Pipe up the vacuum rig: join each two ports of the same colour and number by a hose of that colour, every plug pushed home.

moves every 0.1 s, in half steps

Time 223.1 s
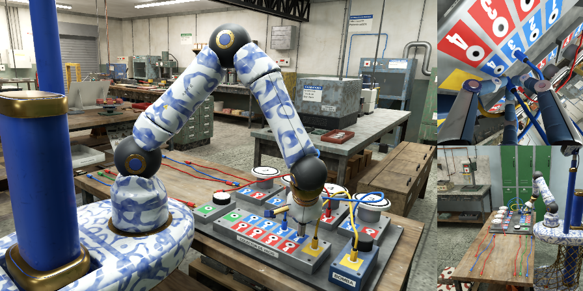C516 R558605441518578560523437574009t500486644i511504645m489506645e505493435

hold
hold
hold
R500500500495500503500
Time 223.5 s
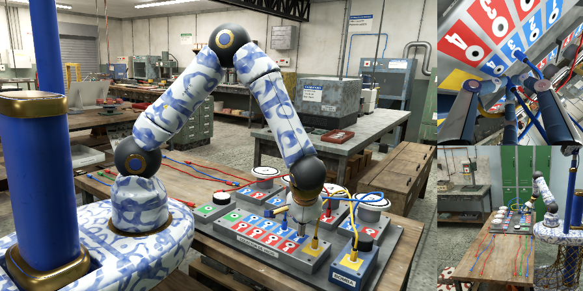C516 R558605442519577560523437574009t500486644i512503645m490506645e505493435

R500502500491500507500
R500504502488500510500
R500506502488500510500
R502508500489500508500
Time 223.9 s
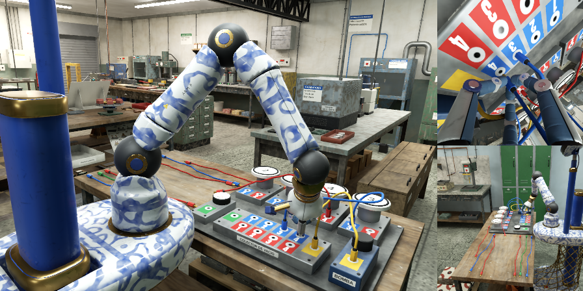C516 R558606442514583554526444579009t500486644i512503645m490506645e504493438

R502510502491500507500
R500512502
R500512500498500502500
R500510500
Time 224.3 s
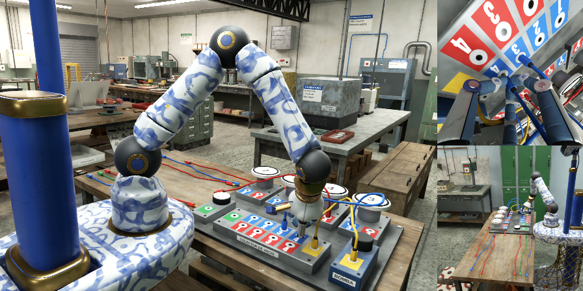C516 R558608442511585551528448581009t500486644i512503645m490506645e505494439

R500508500
hold
hold
hold
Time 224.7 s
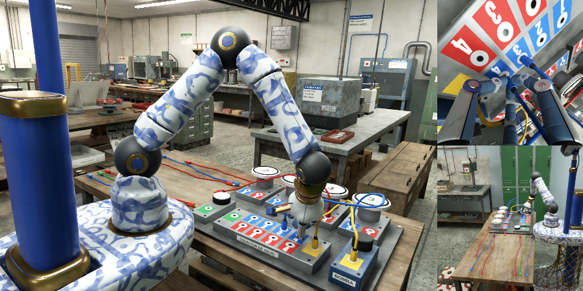C516 R558609442511585551528448581009t500486644i512503645m490507645e506494439

R500508502494500501500t500525483i464483469m534479468
R500512502487500504500t500528480i462482464m537478463
R500516502483498503500i461482463m537477462
R502518502483498503500i461482463
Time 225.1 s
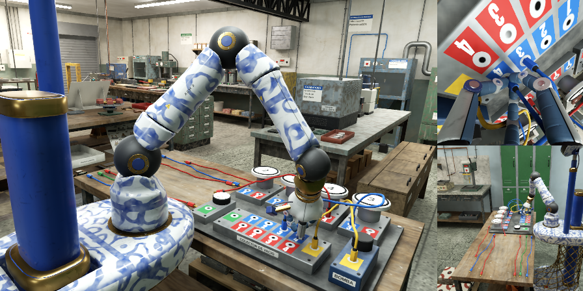C516 R558611441510590543528456585009t500490642i515497644m499512642e505494442

R501518504483500503500t500525482m531474464
R499518506485500504500t500524484m526472467
R498518510491498503500t500521486i465495472m524470469
R496522510
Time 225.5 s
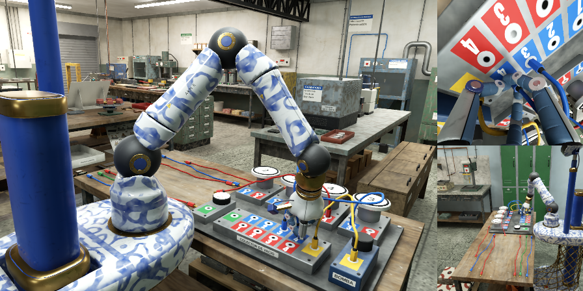C516 R559612440508593535529464589008t500494639i509490639m504516639e505494446

R496522510
Ri465495471
Ri464495471m521468472
Rt500518488
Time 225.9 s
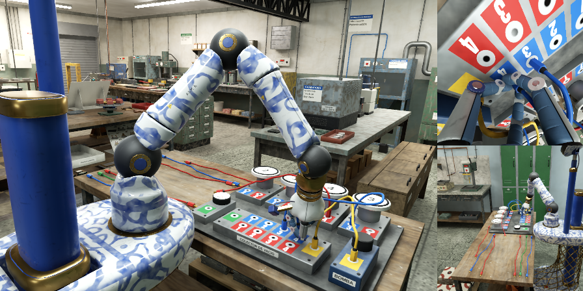C516 R559613441508593535530464588008t500497638i508488639m508516638e505495446

R492514509i466495472m521469473
R495504505t500511494i472498481m514473482
R498496502498498502500t500496504i489508497m497483499
R498488502489498502500t500488506i505517505m481493507
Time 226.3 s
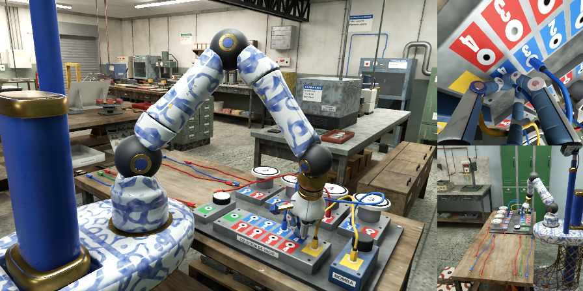C516 R559612441507594534530465589009t500496640i510489641m506516640e505495446

R495480505481498503500t500486507i509520507m477495508
R493476507475498506500i507520506m477496507
R497476508471500505500m485498503
R499476508471500505500t500498501i501509501m489497501e473498556
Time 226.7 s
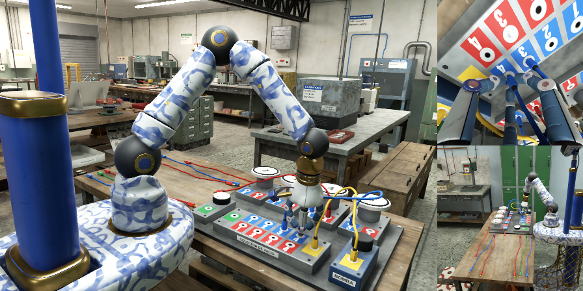C516 R558607441504599516530483594023t500483646i517508647m481511648e500492454

R499478506473500504500t500504500i496501500m500496500
R499484504483500503500t500505500i494498499m506498499
Rt500505500m508499499
R500496500t500505500i495497500m507499499
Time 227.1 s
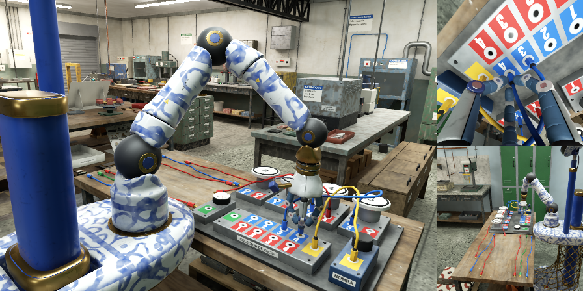C516 R558605441502600507530493595014t500487647i513508647m485508647e496492460

Ri496497500m506498500
Ri501500500m505498500
Rm505498500
Rt500505498i492495496m507496496
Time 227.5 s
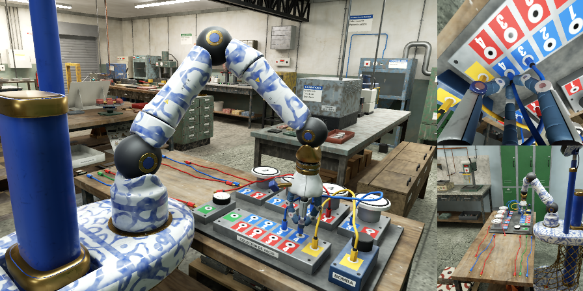C516 R558604442502600507530493595008t500491647i513507647m490506647e496492460

Ri490494496
Rt500505498m505497496
Rt500504498i491496496m505498497
Rt500505497i490495495m506497496
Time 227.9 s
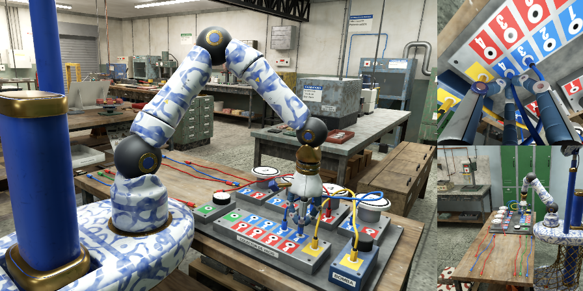C516 R558604442502600507530493595003t500493646i510505647m491504645e496492460

Rt500506497i489494494m507497496
Rt500507497i488494494m508496496
Ri489494494
R500504500t500506497
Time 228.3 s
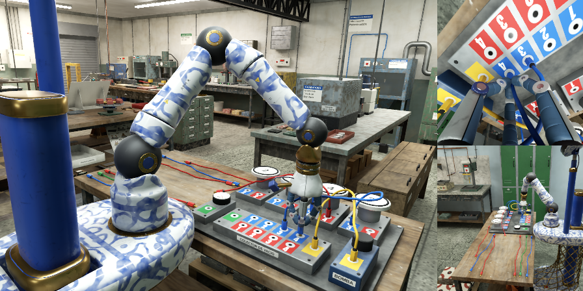C516 R558604442502600507530493595002t500493646i510505647m491504645e496492460

R500510500
R500516500t500505497i490495495m506497496
R500520500m506497497
R500522500
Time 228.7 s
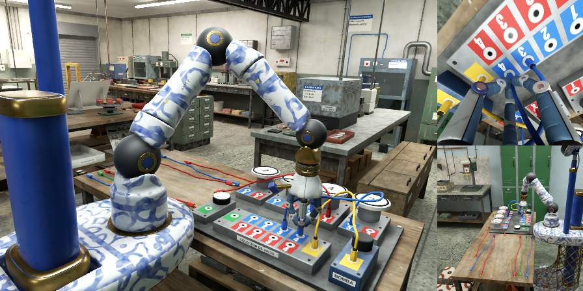C516 R558605442502600507530492595003t500493645i510505646m491504645e497493460

R500526500t500507496i488493493m509495495
R500528500t500510495i484491491m513494493
R500524500t500511494i483490490m514493492
Rt500513493i481489488m516492490
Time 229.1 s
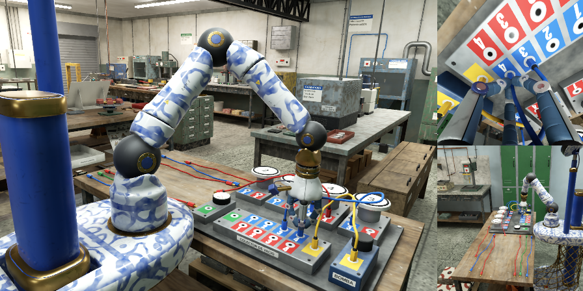C516 R558606441503600507530492595002t500494645i510505646m491504645e498493460

R500524502i480489488m517491490
hold
hold
R500502500t500512493i481489488
Rt500505496i488493493m510496494
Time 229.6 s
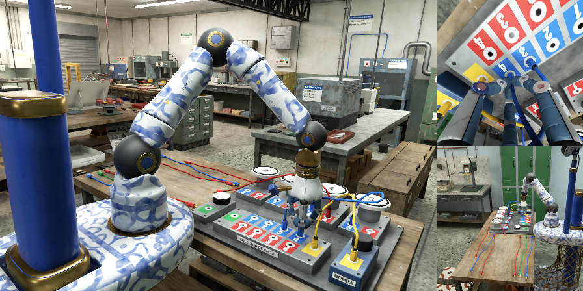C516 R558606441502600507530492595002t500494645i509505646m491504645e498493460

R498498500t500492500i501501498m498503499
R498490500t500485501i509506500m490507501
R498484498t500484502i511507501m489508502
R497480493t500490501i510506502
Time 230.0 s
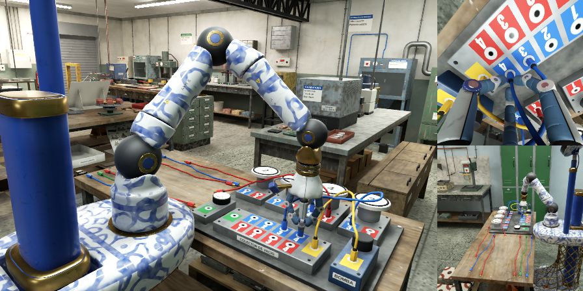C516 R558605441502600507530493595021t500481646i515509646m484509646e496492460

R493474481i505502501m496503501
R489464466t500498500i503501500m498502500
R484454451t500495500i505503500m495503500
R477448440498500502500
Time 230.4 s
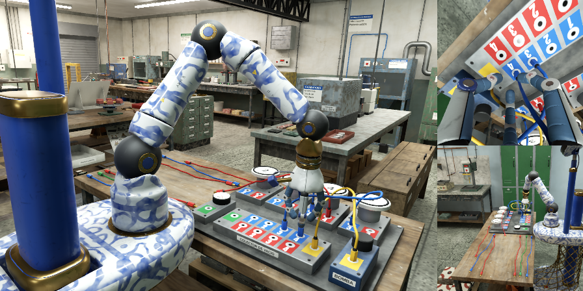C516 R556597435502600507530493595033t500476646i521512646m479512647e493488456

R457448438t500496500i503502500
R435456451498502502500e440464470
R409472485495512505500
R393490523492522513500
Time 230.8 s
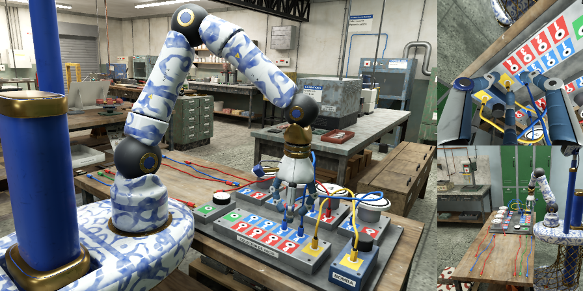C516 R543588425501600505534495594040t500472646i524514646m476514647e480481449

R393498549489528518500
R399500560488530524500
R412500569485532528500
R423502575483534530500e485502532
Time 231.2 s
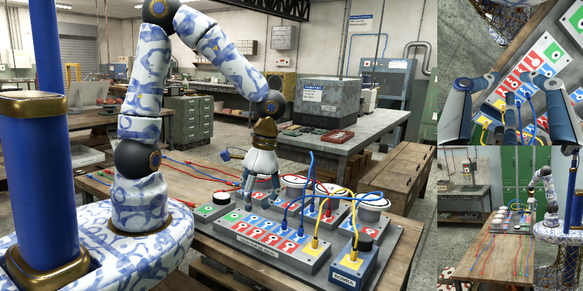C516 R522588437487599498553509585040t500472646i524514646m476514647e466476444

R432500584481536529500e495510558
R437500589479536527500t500502500i498499500m503498500
R446502593480538525500t500505500i496498500m505497500
R456502596480540521500
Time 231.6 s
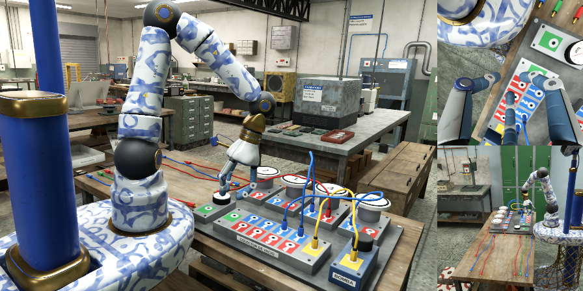C516 R508588454467594490569531565036t500474646i523513647m478513647e465479457

R463504601481542515500t500504500i496498500m505497500
R468506606482542509500t500503499i496498498m505497498e490530575
R476508608483544503500t500514494i483490491m518490490e486532571
R484510609486544498500t500501500i498499500m503498499e484530562
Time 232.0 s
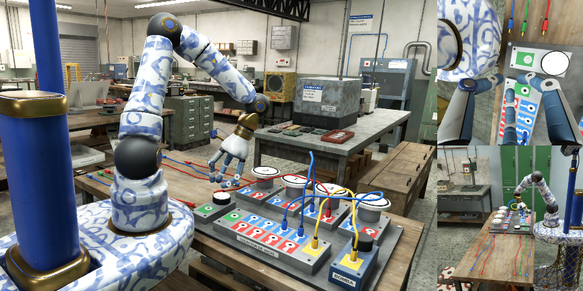C516 R502589476458590488582543537020t500481645i515509644m486508644e463485472

R490512608489546492500t500509497i489493495m511493495e481528552
R496516609494546489500t500495503i507504504m491505505e478528545
R502522610496544487500i506503503
R507526608498544486500t500494503
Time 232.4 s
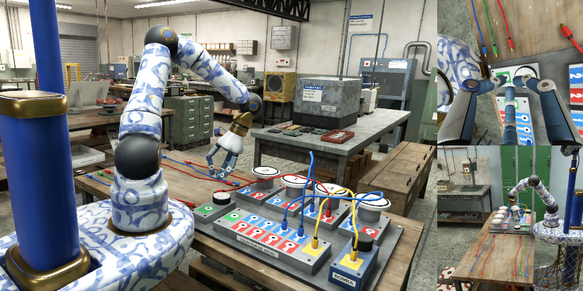C516 R501592498462592495592538506017t500482645i514508645m486508645e459491483

R510532609501542484500
R515540608503540484500
R517552604504536488500e495552554
R521564597505530493500e505560558
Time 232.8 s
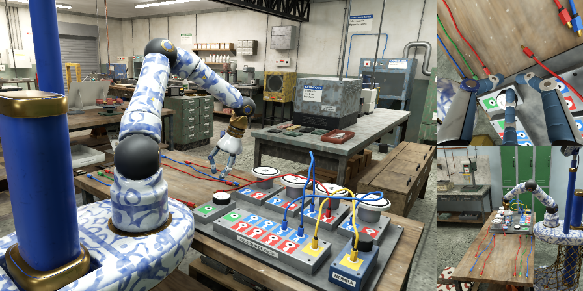C516 R505600520471596504593529480025t500479647i518510646m482510646e456500493

R516568574505520497500
R512566549
R506552525
R502536512502502498500
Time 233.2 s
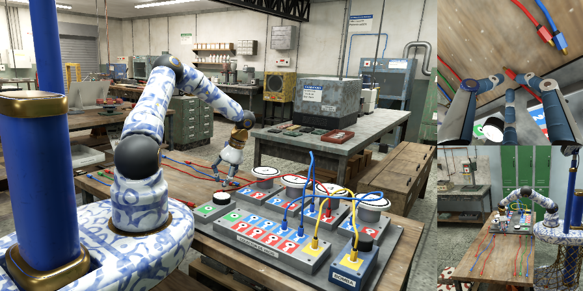C516 R507613532473596508592528472025t500479647i518510646m482510646e460510501

hold
R500506500
hold
hold
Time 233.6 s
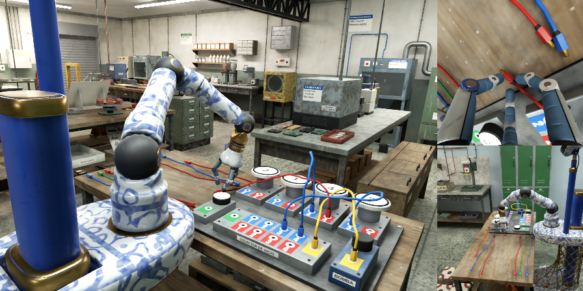C516 R508615532473596509592528472025t500479647i518510646m482510646e460511502

R498504498
R497508495500502500500
R495512495500504500500
R495514495500504500500
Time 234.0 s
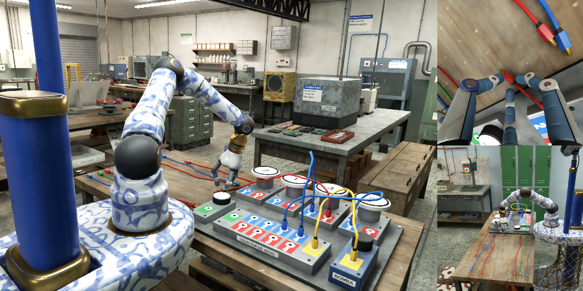C516 R507617531473596509591528470025t500479647i518510646m482510646e460511502

R497516495
R498518498500502500500
R500516498
R500512500
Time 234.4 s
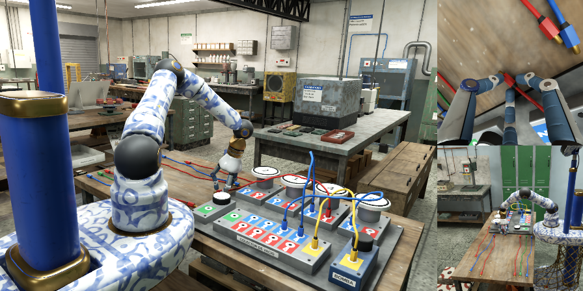C516 R506620531474596509591528469025t500479647i518510646m482510646e461513503

R500508500
R500506500
R496504499
R494504501
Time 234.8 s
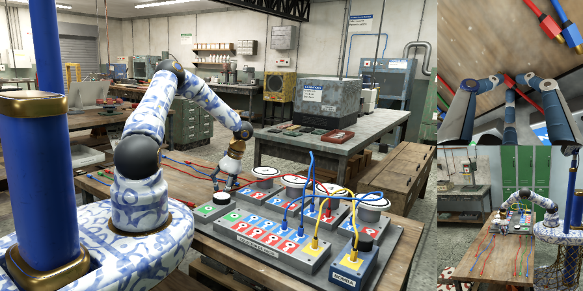C516 R506621531473596509591528469024t500480646i518510646m482510646e461513503

hold
hold
hold
R498502502502500502500i496498500m504498500
R495504503503500507500
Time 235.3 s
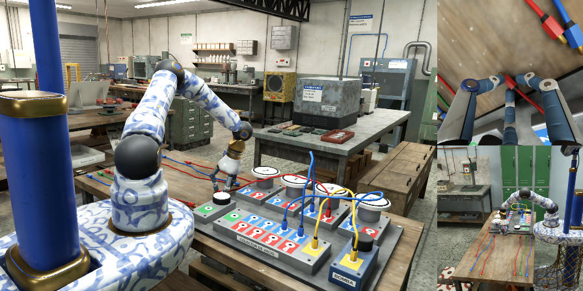C516 R506622531473596510591529469023t500481646i517510646m483510647e461513503

R493504503502500511500m504498500
R493504503502500511500i496498500m504498500e513510504
R493504503504500511500t500502499i498499499m502499499
R493504503504500511500t500507498i494497497m506497497
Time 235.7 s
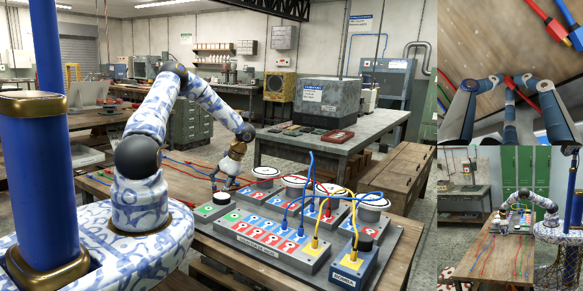C516 R504622531466593512588536470019t500480647i514508646m486507646e464514503

Rt500511496i489494494m511494494
Rt500511495i488493493m512494493
hold
R498502500t500508496i488494494
